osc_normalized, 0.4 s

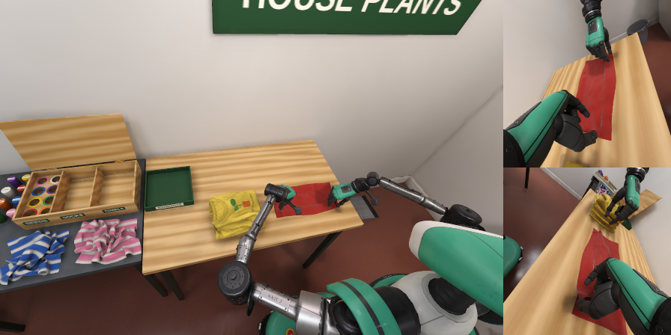R 507 -122 27, 1 0 -100, 17 98 1, 17, tips 15 24 124, 15 69 125, 6 43 74, -10 40 66, -21 39 60. L 525 149 88, 1 1 -100, -51 86 0, 16, tips 15 -25 124, 15 -69 126, 7 -44 74, -10 -40 66, -21 -39 59. Base. Camera 73 516 971, 60 -24 -76, -26 -96 10

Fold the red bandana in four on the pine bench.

[-0.003, 0.007, -0.027, 0.000, 0.000, 0.000, 0.68, -0.001, 0.009, -0.005, -0.003, -0.010, 0.000, 0.000, 0.000, 0.000, 0.000, 0.000, 0.000, 0.000, 0.000, 0.000, 0.000, 0.000, 0.000, 0.000, 0.000, 0.000, 0.65, 0.000, 0.000, 0.000, 0.000, 0.000, 0.000, 0.000, 0.000, 0.000, 0.000, 0.000, 0.000, 0.000, 0.000, 0.000, 0.000, 0.000, 0.000]
